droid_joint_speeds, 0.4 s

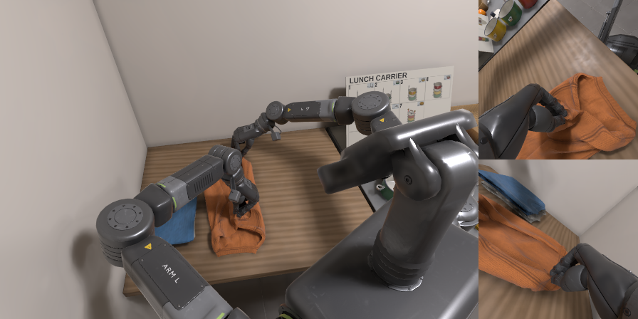R joints 100 35 -117 62 -28 36 116, 657 -175 41, 11 18 -98, 53 82 21, 0, tips 14 39 125, 24 48 125, 4 49 125, -11 43 56, -22 42 51. L joints 102 14 -103 89 107 -67 -46, 442 -12 46, 17 33 -93, 41 84 37, 0, tips 14 -39 125, 25 -47 125, 6 -51 126, -10 -43 56, -22 -42 51. Torso joints 223. Base. Camera 13 264 764, 60 -40 -69, -59 -80 -4

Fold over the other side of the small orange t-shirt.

[-0.03, 0.00, 0.03, -0.01, 0.01, -0.02, -0.03, 1.00, 0.000, 0.000, 0.000, 0.000, 0.000, 0.000, 0.000, 0.000, 0.000, 0.000, 0.000, 0.000, 0.000, 0.000, 0.000, 0.00, 0.00, 0.00, 0.00, 0.00, 0.00, 0.00, 1.00, 0.000, 0.000, 0.000, 0.000, 0.000, 0.000, 0.000, 0.000, 0.000, 0.000, 0.000, 0.000, 0.000, 0.000, 0.000, 0.000, 0.000, 0.000, 0.000]
